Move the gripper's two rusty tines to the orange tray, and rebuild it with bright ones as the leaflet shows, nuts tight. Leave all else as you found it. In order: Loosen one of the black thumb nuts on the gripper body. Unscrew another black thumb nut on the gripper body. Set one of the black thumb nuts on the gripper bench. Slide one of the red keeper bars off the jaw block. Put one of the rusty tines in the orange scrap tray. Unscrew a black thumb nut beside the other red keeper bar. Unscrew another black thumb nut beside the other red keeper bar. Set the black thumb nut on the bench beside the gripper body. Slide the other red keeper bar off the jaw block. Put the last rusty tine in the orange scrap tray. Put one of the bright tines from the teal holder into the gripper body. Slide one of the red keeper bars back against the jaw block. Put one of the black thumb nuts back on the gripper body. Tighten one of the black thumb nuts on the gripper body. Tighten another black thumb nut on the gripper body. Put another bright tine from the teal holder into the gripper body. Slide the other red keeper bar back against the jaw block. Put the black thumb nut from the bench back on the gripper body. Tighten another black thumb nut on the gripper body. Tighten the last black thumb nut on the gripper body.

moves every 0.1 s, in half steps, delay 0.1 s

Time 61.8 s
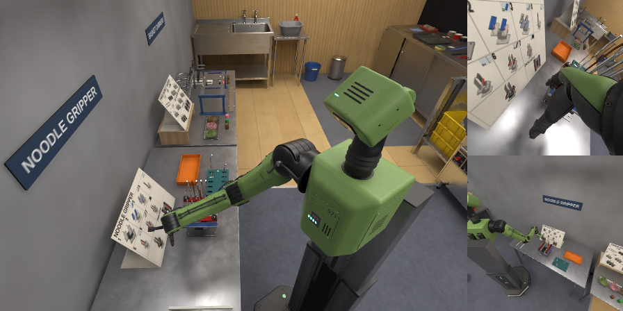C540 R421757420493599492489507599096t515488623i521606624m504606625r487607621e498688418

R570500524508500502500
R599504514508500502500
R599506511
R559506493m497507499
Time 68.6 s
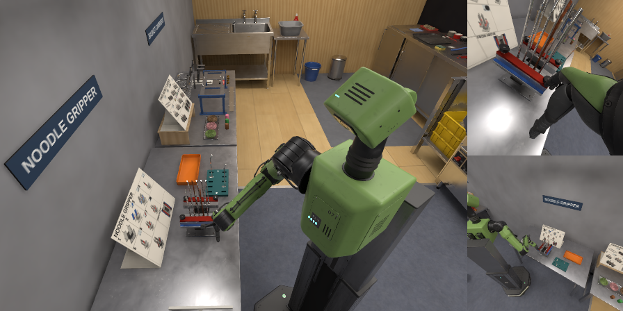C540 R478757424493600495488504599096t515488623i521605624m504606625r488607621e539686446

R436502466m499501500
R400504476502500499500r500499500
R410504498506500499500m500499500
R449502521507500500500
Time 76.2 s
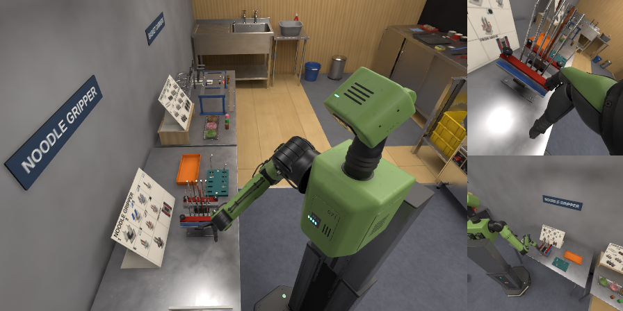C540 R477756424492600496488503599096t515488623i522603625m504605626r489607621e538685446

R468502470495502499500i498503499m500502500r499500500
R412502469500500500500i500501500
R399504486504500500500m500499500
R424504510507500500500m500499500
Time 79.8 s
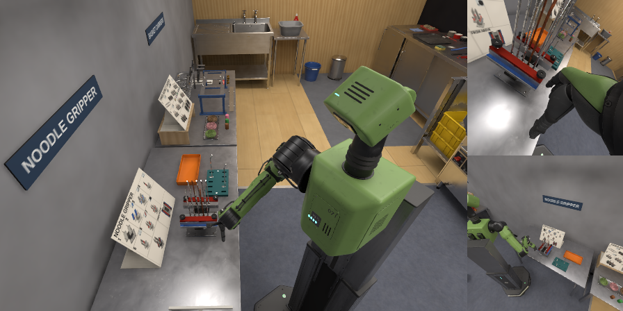C540 R481756424492599493489506599073t515488623i516605624m506547591r489545595e541685447

Rm502492476r502485462
Rm500499491r501498485
Rm500500495r500500494
R498500504500496500500t500504501i500491501r500501496
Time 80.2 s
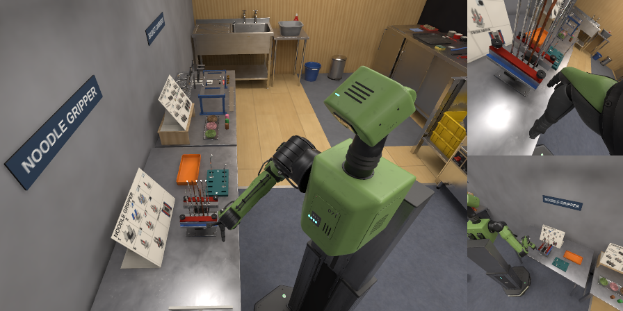C540 R481756424492599493488506599072t515488623i515605624m506544575r490539569e541685447

R483494526501480506500t500512501i500484499m500500499r500501497
R466490553503462510500i500484496
R460490573507448508500t500512499i500486487
R460494577507444503500t500510494i501488485
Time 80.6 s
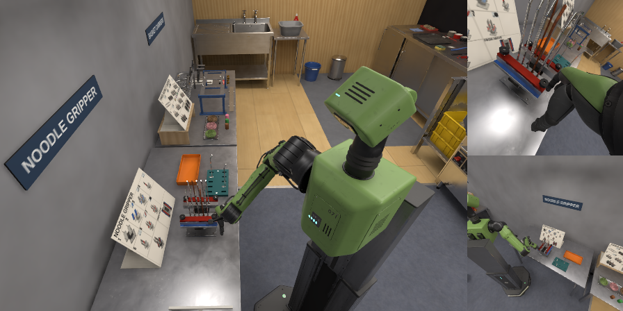C540 R475755433490599494466502594048t515500624i515583619m506544574r490540566e538674457

R465496563505452501500t500513487i501492489
R475500540504466500500t501511484i501497495
R486508520502488499500t500510488i500498499
R495516508500508500500t500510497i502491497m500500499r500500499
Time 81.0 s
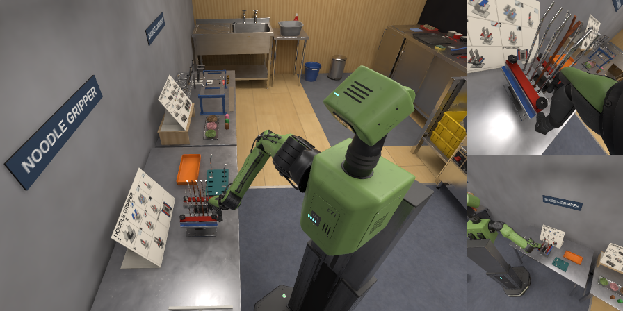C540 R470755442491599494444500583029t516516608i516576608m506544574r490540566e533663464

R500522500500518500500t500501498i500499499m499500500r500499500
R502522499500518500500t501501499i500501500r500499500
R500520500500516500500t500499498r500500501
R500516500500514500500r500501500
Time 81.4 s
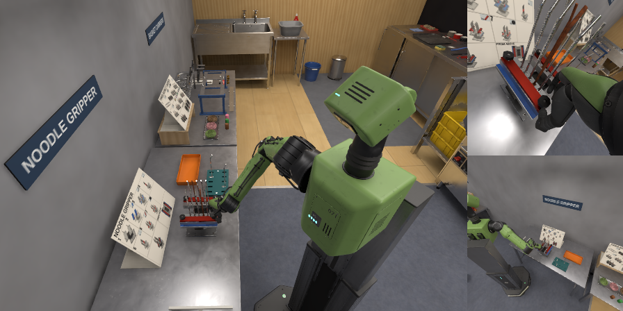C540 R470760443491599495455500589025t516519607i517574607m505544574r490540566e535670460

R499510498m501500500
R502504499500504500500
hold
R500498500
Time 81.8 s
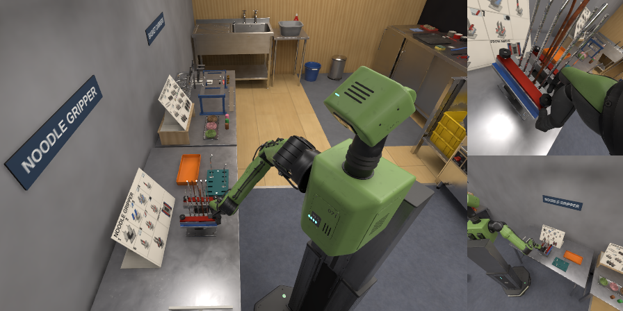C540 R470761442490599495458500591025t516519606i517574607m506544574r490541566e536673459

hold
hold
hold
R498500501
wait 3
Rt501504500i500495500
hold
Ri501495500
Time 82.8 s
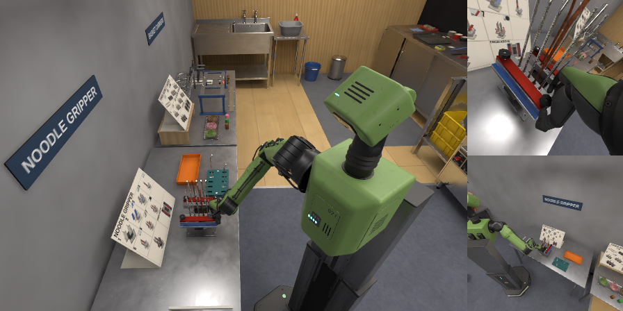C540 R470761443490599495458500591022t516521606i517572608m506544574r490541566e535672459

Rt500502500i500495500
Rt500503500i500495500
Ri500495500
Rt501503500i501495500
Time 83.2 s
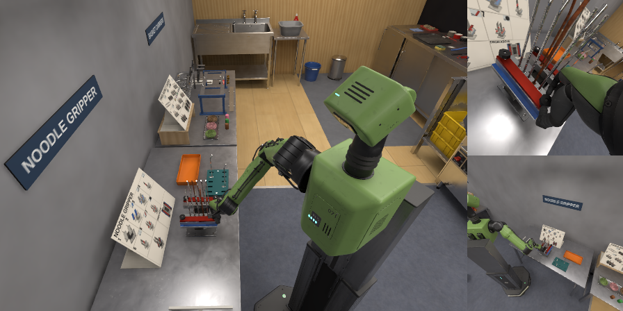C540 R470761443490599495458500591015t517525606i517566608m507544574r490541566e535672459

Rt500500499i500499499
Rt500502499i500497498m500500497r500500497
hold
R499498498500498500500t500504499i500496499m500500497r500500497
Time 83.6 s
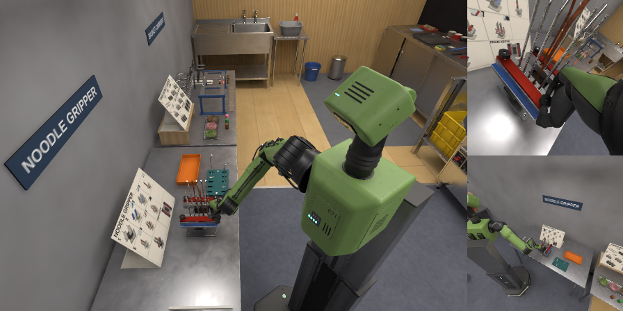C540 R470761443490599495458500591014t517525606i518565607m507544573r490541565e535672459

R499494498500496500500m500500497r500500497
R500490500500494500500i501495499m500500497
R500490500500492500500m500500497r500500497
R500492500500492500500m500500497r500500497
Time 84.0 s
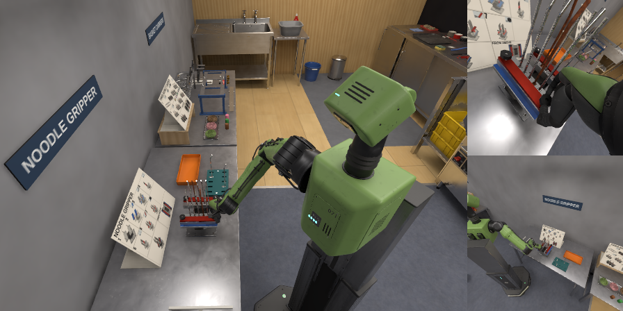C540 R470760442490599495455500589013t517527607i517565608m507544569r490541561e535670460

R500492500500492500500
R500488500500492500500m500500497r500501498
R500484500500488500500
R500482500500486500500
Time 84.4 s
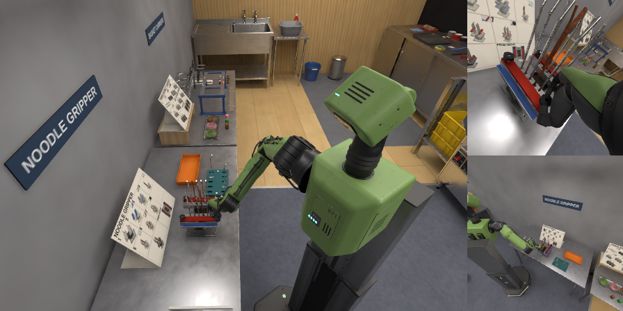C540 R470758443491599495450500586013t517527607i518565608m507544565r490541558e534667463

R500482500500486500500
R500486500500490500500
hold
hold
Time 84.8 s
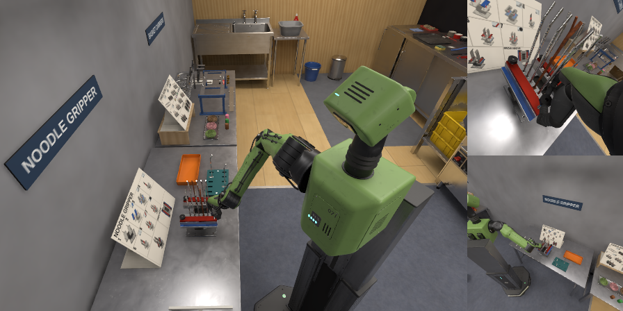C540 R470754443491599494442500582013t517527607i518565608m507544565r490542558e532662465

R502500499
hold
hold
R507498480500488496500
R515496459498476492500
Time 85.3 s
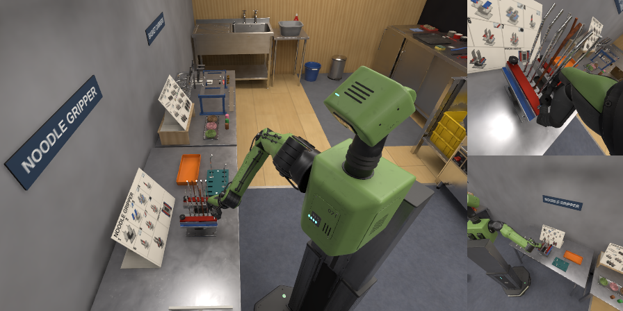C540 R471754440493600493438501579013t517527607i518565608m507544565r490542558e532662465

R521502441494464490500
R523512437491458489500
R523526440488456491500
R521538446487454494500
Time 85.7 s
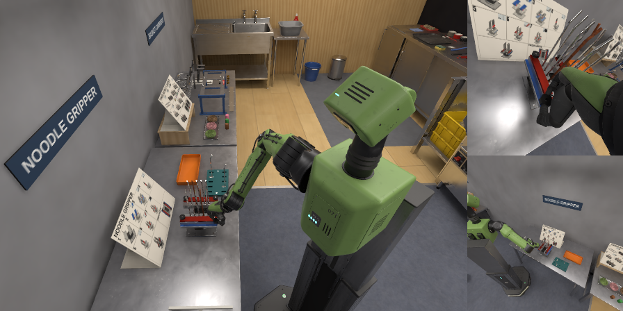C540 R475758428504599486419511557013t517527607i518565608m507544565r490542558e536664464

R519552454488454495500
R519560458488454500500
R521568464490452503500
R523572472494450506500
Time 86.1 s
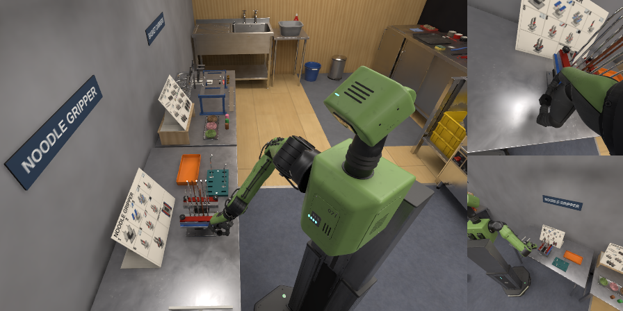C540 R479771419509598481404514526013t517527607i518565608m507544565r490542558e544673458

R525574480501452509500
R528572488504452511500
R528568493505456513500
R526558496506460515500
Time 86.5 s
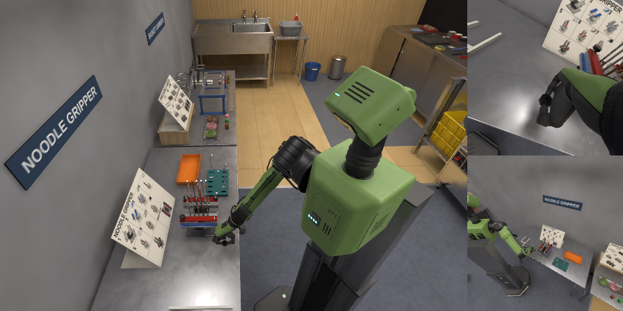C540 R484784417507599486400507497013t517527607i518565608m507544565r490542558e550682449

R520546498505470513500
R513534499503480510500
R506528499
R502526499501498502500
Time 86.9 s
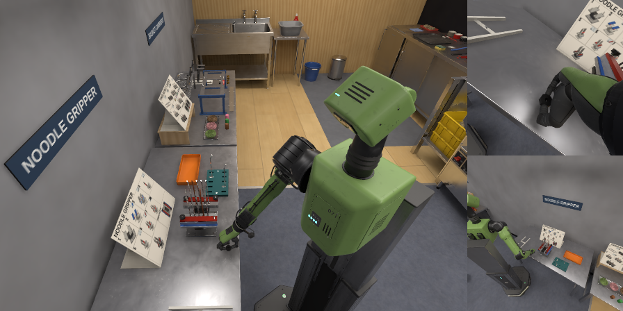C540 R487792417502599490402500482013t517527607i518565608m507544565r490542558e552687444

R499524498500502500500
R500520500
R502512499
hold
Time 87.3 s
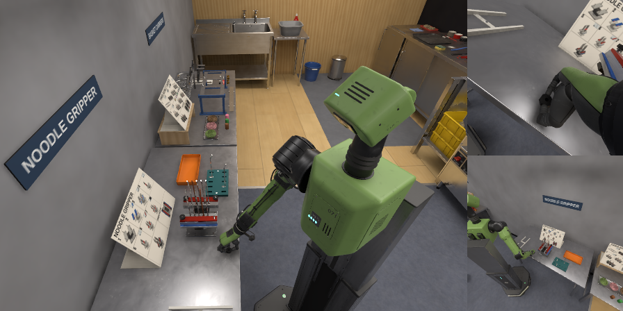C540 R487796417502599490401500483013t517527607i518565608m507544565r490542558e551689440

hold
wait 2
Rt501502499i501496498r500501500
Rt500501500i500499500r500501500
Rt500499500i500501500r500499500
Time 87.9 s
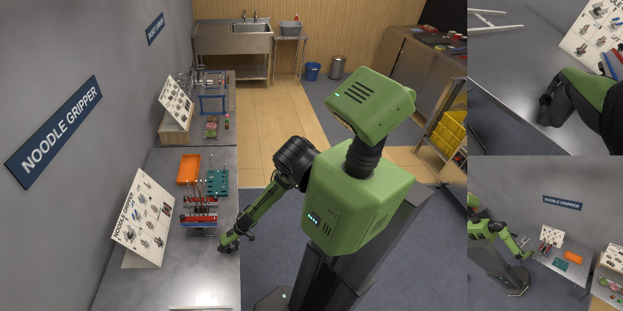C540 R487796417502599490401500483013t517527607i518565608m507544565r490542558e551689440

Rt499498500i499502500r500499500
Rt499496500i499503500
R500502500500500500500t499495500i499504499
Rt499494499i499508499m500500504r500499504
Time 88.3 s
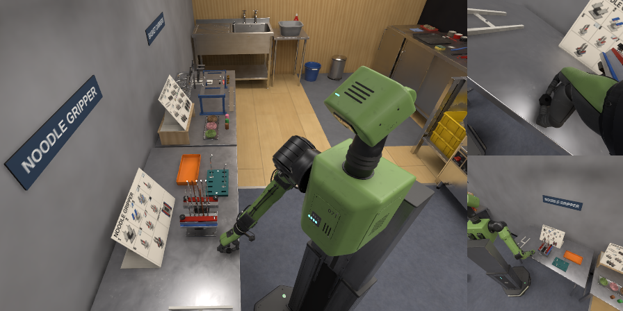C540 R487796417502599490401500483017t516524607i517568608m507544565r490541558e551689440

Rm500500506r500499506
Rt500498500i500504500m500500506r500499506
Rm500500505r500500504
R500496500m500500504r500500503
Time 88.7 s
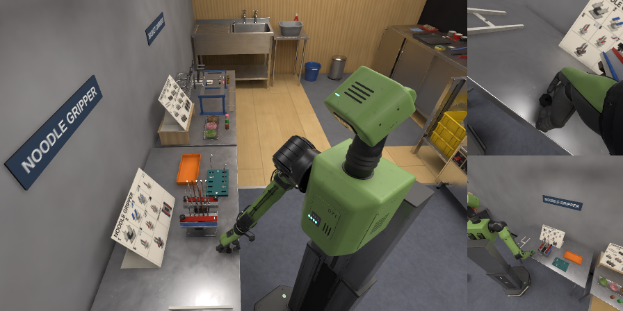C540 R487796417502599490401500483026t516519607i517575608m507544571r490540564e551690440

R500484500500498500500
R500470500
R500468500500496500500
R500474500
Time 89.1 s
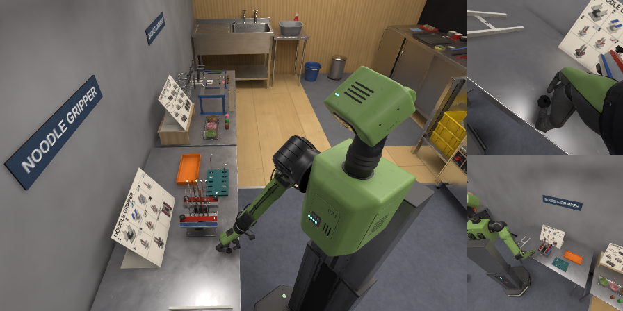C540 R487791417502599490402500481026t516519607i517575608m507544574r490540566e552687444

R499484498500498500500
hold
hold
hold
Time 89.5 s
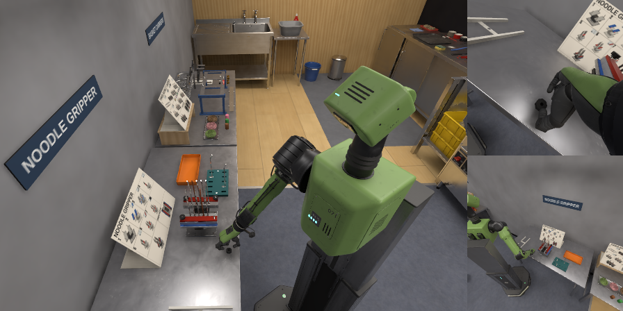C540 R487789417502599490402500480026t516519607i517575608m507544574r490540566e552685445

hold
R503494510499514491500t500502499i500497499
R508486518497530483500t501512497i501489496m500500498r500500498
R510476524497546479500t500503499i500497499m499500500r499500500
R510470524498554478500t501512497i501490497m500500498r500500498
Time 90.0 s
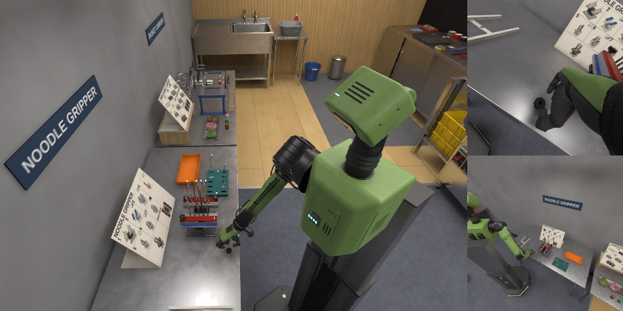C540 R488788419508599488400507494016t516525605i517569605m507544573r490540565e552683448

R506466522499558479500t500496501i499504502m500500501r500500501
R507464524501560483500
R504462526503560486500m500500502
R502460531508562490500
